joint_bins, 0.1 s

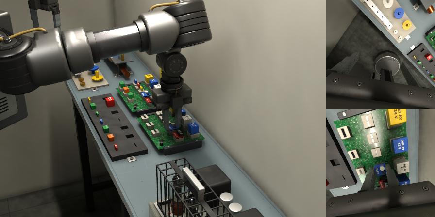R joints 101 39 -122 99 -64 4 -90, 526 -324 900, 0 0 -100, 85 -52 0, 27. L joints 122 28 -123 92 -72 28 151, 566 266 1086, 0 0 -100, 0 -100 0, 110. Torso joints 756. Base. Camera -452 -1056 1619, 69 54 -48, 61 -79 -2

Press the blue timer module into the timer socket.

128 128 128 127 128 128 128 85 128 128 128 127 128 128 128 255 128 128 128 128
